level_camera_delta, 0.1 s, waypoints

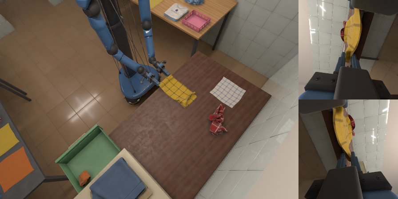R -19 1213 721, 73 9 -68, 6 -100 -6, 19. L 77 1213 817, 66 9 -74, -6 100 6, 20. Base. Camera 1232, -8 90 42, 100 8 0

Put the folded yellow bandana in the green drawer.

R500505500501499499490 L500504500501500501489 B500500500
